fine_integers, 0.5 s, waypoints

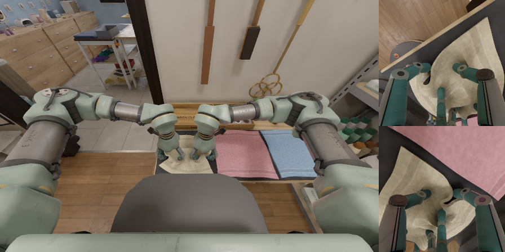R 388 -61 18, 0 0 -100, -100 0 0, 49, tips 0 -33 146, 28 16 147, -28 16 146. L 391 83 19, 1 0 -100, 100 0 1, 56, tips 0 33 147, 28 -17 146, -37 -23 145. Base. Head 0 49. Camera 103 0 541, 66 0 -75, 0 -100 0
38768,-6058,1813,22245,-22172,2,4888,0,-3260,14629,2840,1622,14667,-2785,1578,14555,39097,8260,1867,22157,22204,41,5644,0,3252,14668,2846,-1658,14601,-3657,-2301,14478,0,0,0,-5,8486

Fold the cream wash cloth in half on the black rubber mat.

38815,-6013,1594,22232,-22161,-1,6007,0,-3819,14774,2868,1651,14676,-3657,2154,14843,39028,8250,1698,22200,22227,-19,811,0,1458,14219,1092,-624,14078,-1280,-729,14169,-8,3,1,-10,8487
